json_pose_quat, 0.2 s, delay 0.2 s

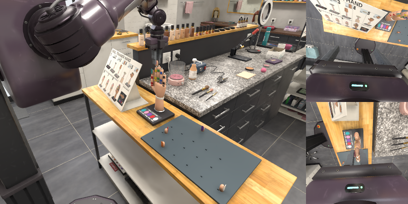R 579 7 1143, 0 0 -100, 99 -12 0, 16. L 443 246 1278, 0 0 -100, 0 -100 0, 110. Base. Camera -81 -623 1437, 61 61 -51, 71 -71 1
{"right": {"position": [0.579, 0.007, 1.143], "rotation": [0.000, 0.750, 0.662, -0.001], "gripper": 0.016}, "left": {"position": [0.443, 0.246, 1.278], "rotation": [0.000, 1.000, 0.000, -0.001], "gripper": 0.110}, "base": [0.000, 0.000, 0.000]}

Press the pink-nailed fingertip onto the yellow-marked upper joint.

{"right": {"position": [0.579, 0.007, 1.141], "gripper": 0.000}}
